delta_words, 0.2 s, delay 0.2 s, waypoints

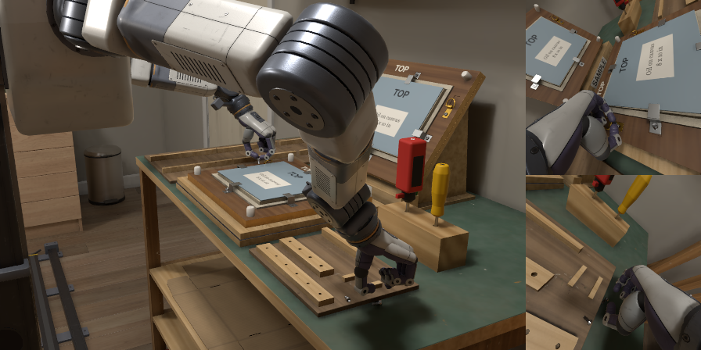R 195 468 818, 0 100 1, 89 0 45, 11, tips 18 28 106, 18 66 108, 6 44 74, -10 40 66, -21 39 60. L -8 431 1490, 0 100 0, -92 0 40, 0, tips 17 -35 106, 19 -54 108, 7 -44 71, -10 -40 64, -21 -39 58. Base. Camera 493, 0 30 95, 100 0 0

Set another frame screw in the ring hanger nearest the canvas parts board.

R away 1 tipaway 0 close 1t500500500i500500500m500500500r500500498l501500500 L down 2 away 1t500498499i500500500m500500501r500500500l501500500 B500500500
